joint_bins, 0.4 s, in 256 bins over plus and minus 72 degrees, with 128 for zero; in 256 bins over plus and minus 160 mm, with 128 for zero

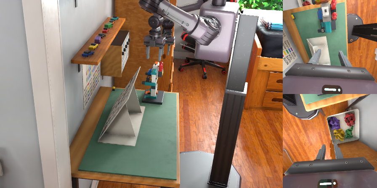R joints 105 76 -119 109 -75 -1 -153, 406 -383 216, 0 0 -100, 100 9 0, 28. L joints 122 27 -110 124 -70 21 94, 362 68 338, -1 0 -100, -100 3 1, 60. Torso joints 761. Base. Camera -101 1712 954, 27 -85 -45, -94 -32 4

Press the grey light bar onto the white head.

128 128 128 128 128 128 128 64 128 131 128 131 128 127 152 138 128 128 128 128
